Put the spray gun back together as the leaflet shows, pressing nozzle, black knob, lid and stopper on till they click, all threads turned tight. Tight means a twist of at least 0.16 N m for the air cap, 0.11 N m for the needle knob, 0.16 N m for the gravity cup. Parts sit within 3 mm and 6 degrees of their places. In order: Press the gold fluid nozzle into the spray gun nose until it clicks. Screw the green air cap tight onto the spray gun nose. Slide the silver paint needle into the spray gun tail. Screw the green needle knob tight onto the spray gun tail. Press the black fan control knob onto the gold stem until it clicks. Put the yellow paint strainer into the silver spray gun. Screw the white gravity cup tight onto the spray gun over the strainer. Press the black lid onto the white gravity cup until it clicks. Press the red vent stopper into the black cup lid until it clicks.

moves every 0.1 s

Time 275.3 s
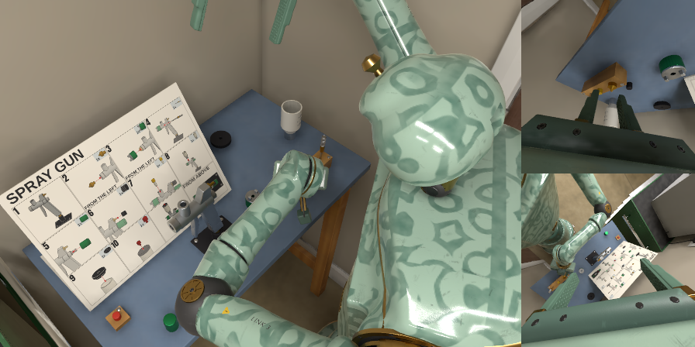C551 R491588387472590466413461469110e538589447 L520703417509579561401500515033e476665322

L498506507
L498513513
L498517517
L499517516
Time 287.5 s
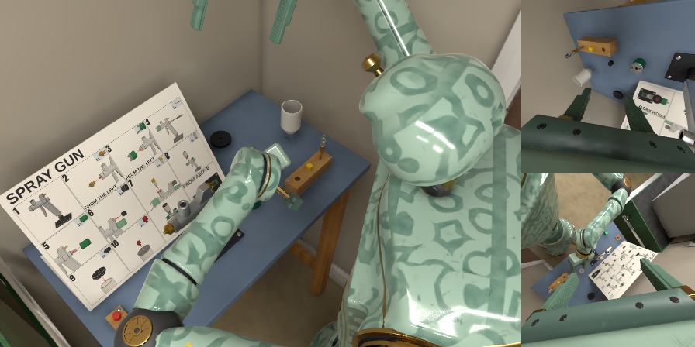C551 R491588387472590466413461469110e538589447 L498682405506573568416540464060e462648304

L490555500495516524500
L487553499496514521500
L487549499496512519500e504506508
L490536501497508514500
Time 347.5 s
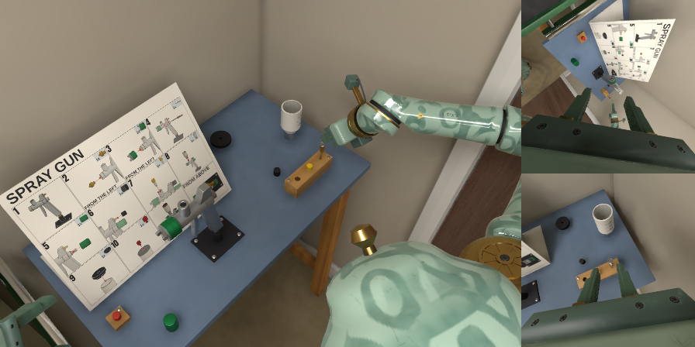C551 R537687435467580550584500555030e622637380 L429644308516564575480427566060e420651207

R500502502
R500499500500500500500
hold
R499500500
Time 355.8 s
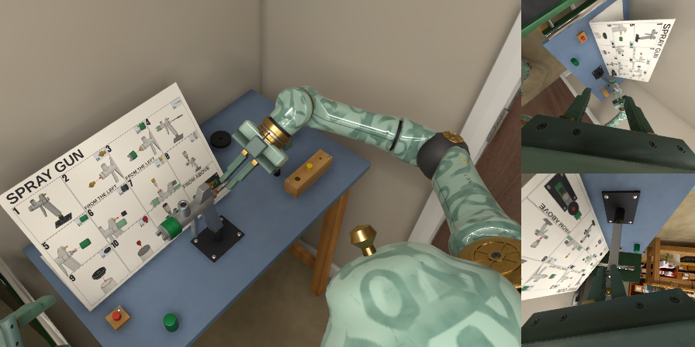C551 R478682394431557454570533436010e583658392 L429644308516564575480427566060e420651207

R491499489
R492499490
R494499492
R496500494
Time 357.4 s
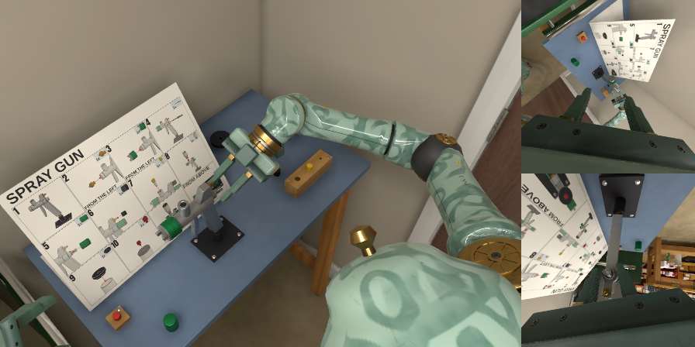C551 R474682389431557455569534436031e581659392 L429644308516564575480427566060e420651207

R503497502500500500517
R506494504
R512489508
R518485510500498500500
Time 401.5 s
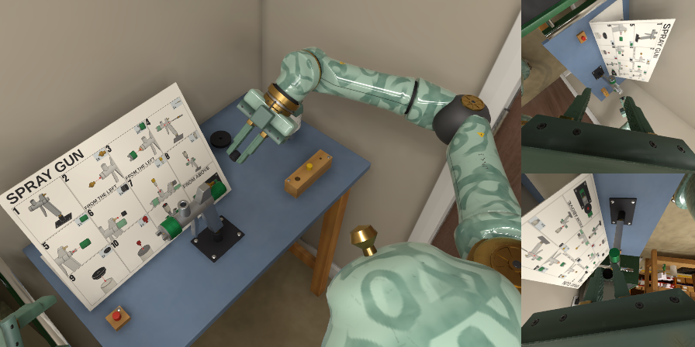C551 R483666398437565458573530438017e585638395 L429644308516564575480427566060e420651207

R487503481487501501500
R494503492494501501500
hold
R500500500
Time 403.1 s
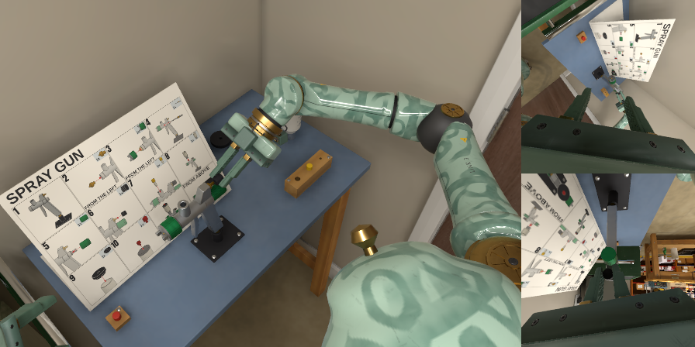C551 R475674390436559451572523434017e580642395 L429644308516564575480427566060e420651207

R496500495
R496499496
hold
hold
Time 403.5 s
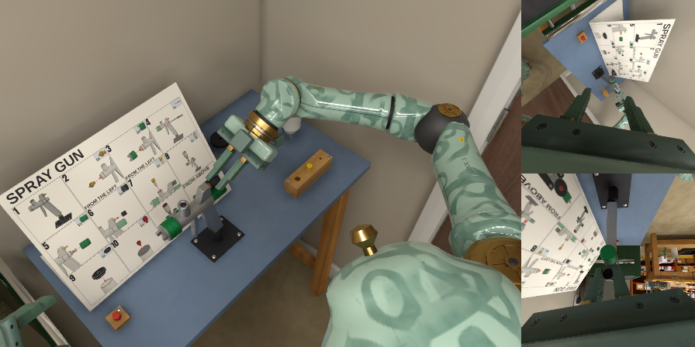C551 R474674389436559451572523434017e579643395 L429644308516564575480427566060e420651207

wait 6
R500499498
R498499496
R496499494
R495500493
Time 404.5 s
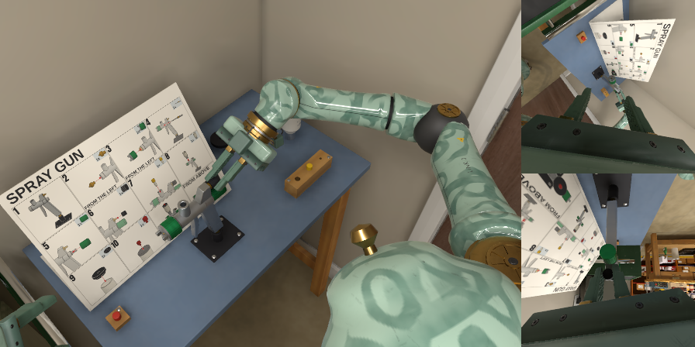C551 R473674388436559451571523434017e578643395 L429644308516564575480427566060e420651207

R494499492
R492499490
R491499488
R490499487
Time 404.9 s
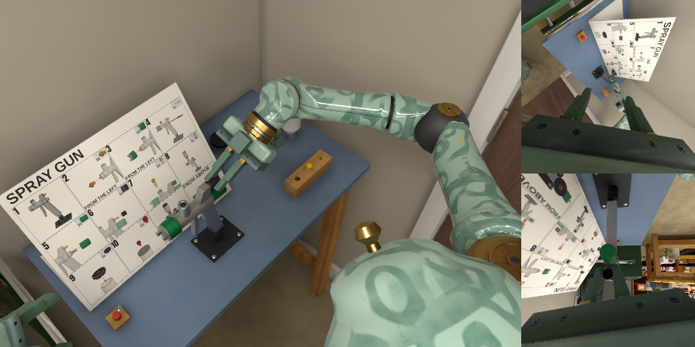C551 R473674388436560452571523433017e578642395 L430644308516564575481427566060e420651207

R490499487
hold
hold
R494499491
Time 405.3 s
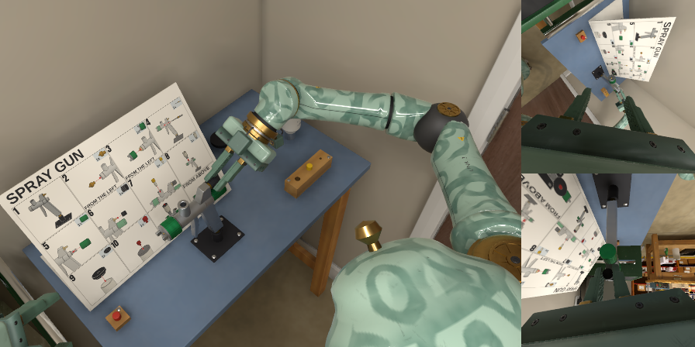C551 R473674388436560452571523433017e578642395 L430644308516564575481427566060e420651207

R497499494
R500499498
R502499500
R502499501
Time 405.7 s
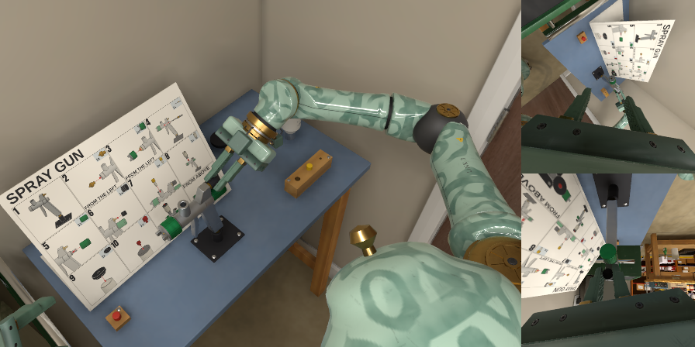C551 R473674388436559451571523434017e578643395 L429644307516564575480427566060e420651207

hold
hold
R502499500500500500519
hold
hold
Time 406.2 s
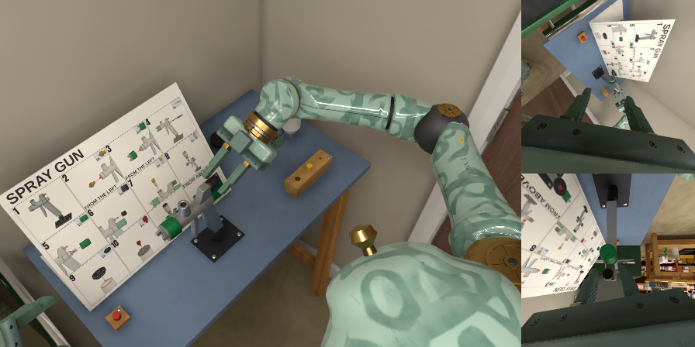C551 R474674388436559452571523434036e579643395 L429644308516564575480427566060e420651207

hold
R500500500
hold
hold
hold
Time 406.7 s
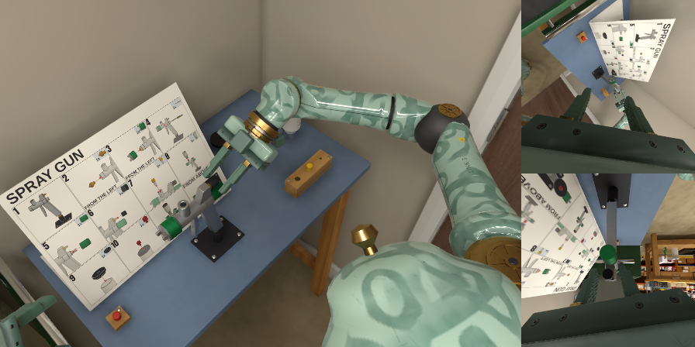C551 R474674389436559451571523434036e579643395 L429644308516564575480427566060e420651207

R502497501
R505495503
R510490507
R515486511
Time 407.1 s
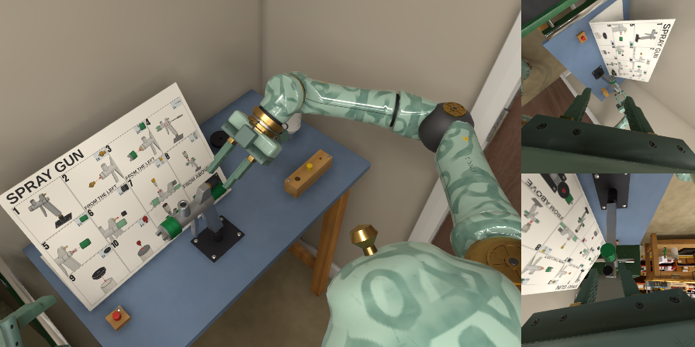C551 R477671391436559451571523434036e580642395 L429644308516564575480427566060e420651207

R520482516504497501500
R522482520509495501500
R522492524519492501500
R521504526528489501500
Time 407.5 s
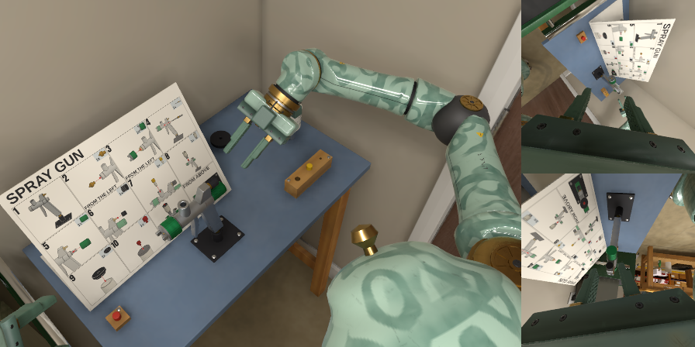C551 R485666400439567458576536446036e585637395 L429644308516564575480427566060e420651207

R519515524533487500500
R518521521534486498500
R518525518534486497500
R520526517534485497500
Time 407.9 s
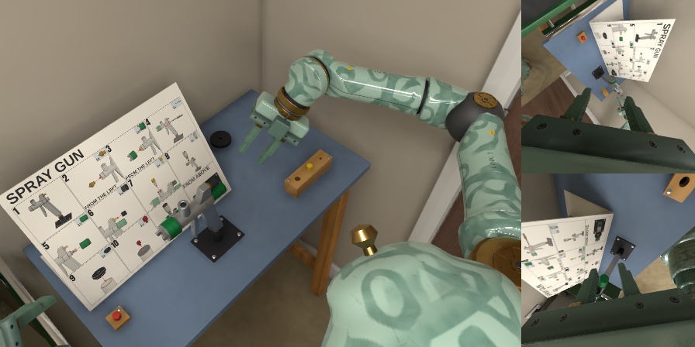C551 R493676409446583484584552485036e590635394 L429644308516564575480427566060e420651207

R525527516533484496500
R530527516533483494500
R536527516532482493500
R541527516532482492500
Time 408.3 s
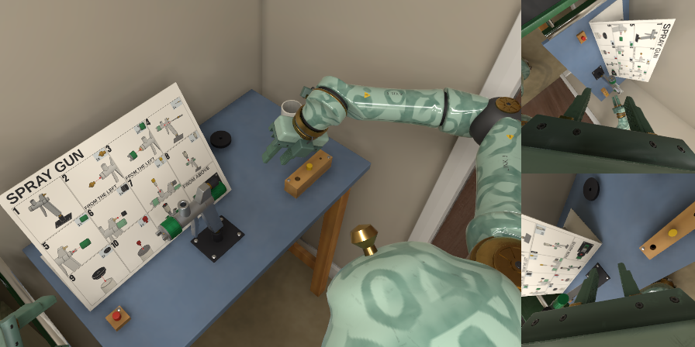C551 R506687416453588513586541530036e600636391 L429644308516564575480427566060e420651207

R545526516530483491500
R546525517527484491500
R544525518524486491500
R540525518521488491500
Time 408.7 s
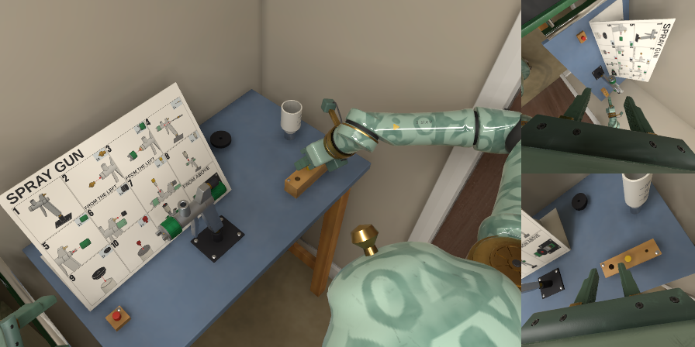C551 R524698424459583537580513559036e614638385 L429644308516564575480427566060e420651207

R529520514515492492500
R518514510510496495500
R508506505505498497500
hold
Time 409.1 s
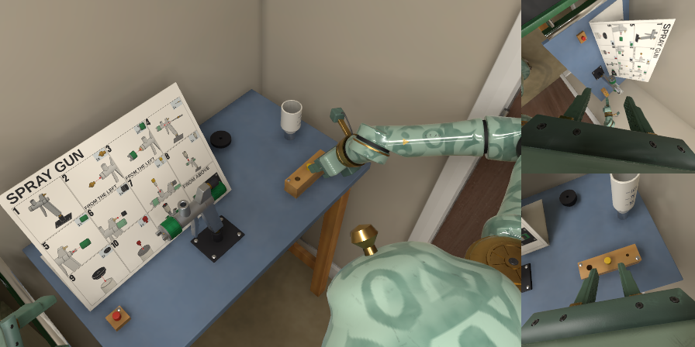C551 R531703427462581545576500565036e619639383 L429644308516564575480427566060e420651207

R500499500
hold
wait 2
R499502502500500500495
R496505504
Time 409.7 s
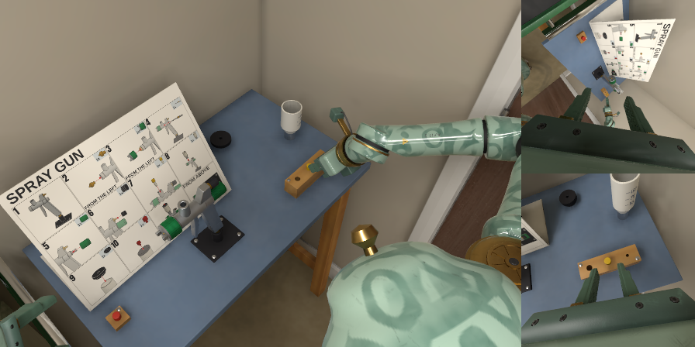C551 R531704428462581545576500565031e618639383 L429644308516564575480427566060e420651207

R493509508
R490512511
R491514511
R493513508e487501507
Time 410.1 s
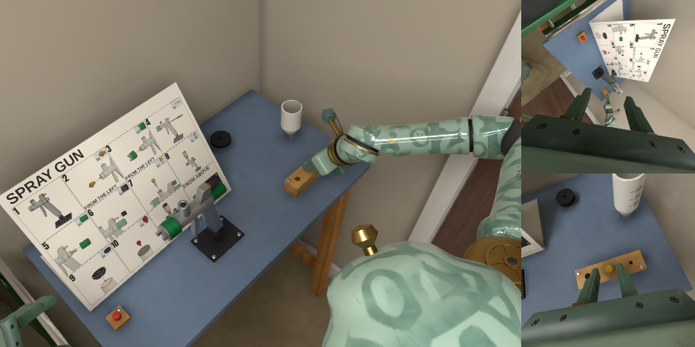C551 R527709432462581545576500565031e613640386 L429644308516564575480427566060e420651207

R496509505
R498503503
hold
hold
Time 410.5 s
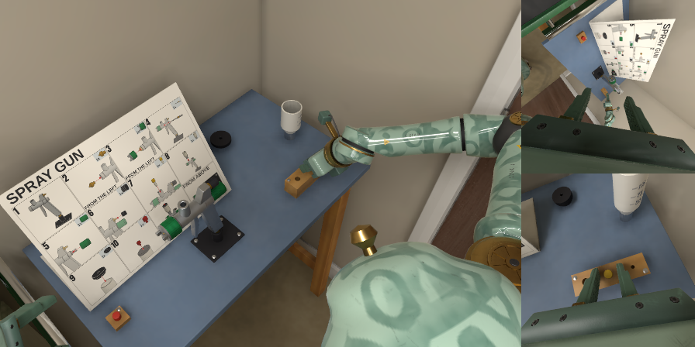C551 R526711433462581545576500565031e611640387 L429644308516564575480427566060e420651207

hold
R500500500500500500481
hold
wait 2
R500498499
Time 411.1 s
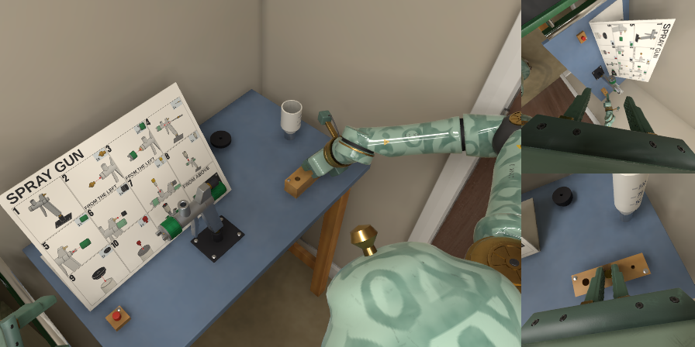C551 R526711433462581545576500565014e611640387 L429644308516564575480427566060e420651207

R500495499500500500497
R500488500
R500480500
R498471498
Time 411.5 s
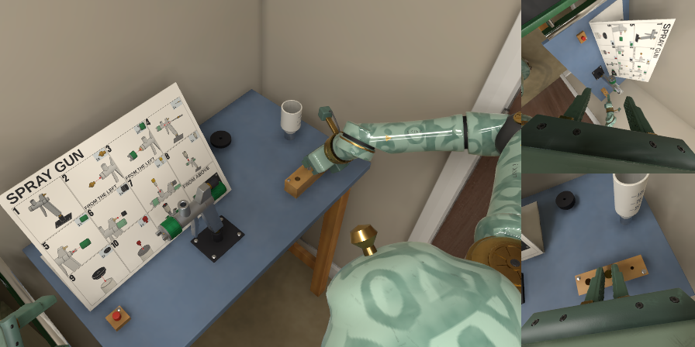C551 R526707433462581545576500565014e612639387 L429644308516564575480427566060e420651207

R494465495500499500500
R487461489500497500500
R478461482500495500500
R471463475500494500500
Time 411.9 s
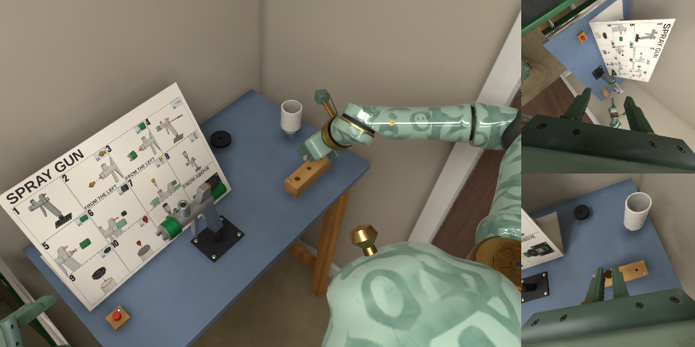C551 R521691429460581543574500568014e612636387 L429644308516564575480427566060e420651207

R468466471500494500500
R467469468500494500500
R466471467500493500500e475488510
R466472466500493501500e473487509
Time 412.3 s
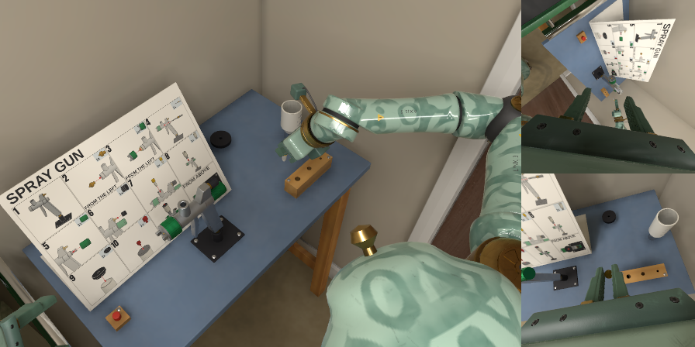C551 R507678415456581540567500574014e603633390 L429644308516564575480427566060e419651207

R466474465500493500500e472485508
R467475463500493500500
R467477461499493500500
R467478461499494500500
